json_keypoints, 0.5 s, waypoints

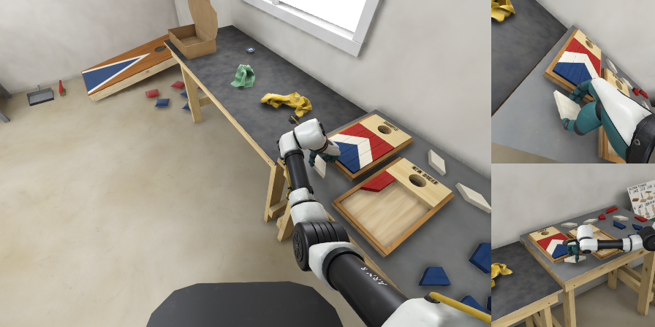R 588 -287 51, 0 0 -100, 45 -89 0, 40, tips 15 19 124, 24 73 125, 7 73 125, -10 41 57, -22 41 52. Base. Head -1 50. Camera 71 -5 679, 63 -1 -78, -2 -100 0
{"arm": {"points": [588.5, -286.4, 171.0, 574.9, -260.1, 50.9, 601.8, -313.4, 51.0], "thumb": [15.4, 18.7, 124.4], "index": [24.1, 73.3, 125.4], "middle": [6.7, 73.5, 125.0], "ring": [-9.6, 40.9, 56.8], "little": [-21.5, 40.8, 51.6]}, "base": [0.0, 0.0, 0.000], "head": [-0.023, 0.881]}

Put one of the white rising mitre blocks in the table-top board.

{"arm": {"points": [581.4, -276.0, 188.4, 563.2, -262.4, 68.4, 598.9, -289.4, 68.3], "thumb": [16.5, 32.3, 122.0], "index": [23.4, 66.4, 124.4], "middle": [6.4, 66.5, 123.2], "ring": [-10.1, 43.2, 55.5], "little": [-21.1, 40.6, 51.9]}}
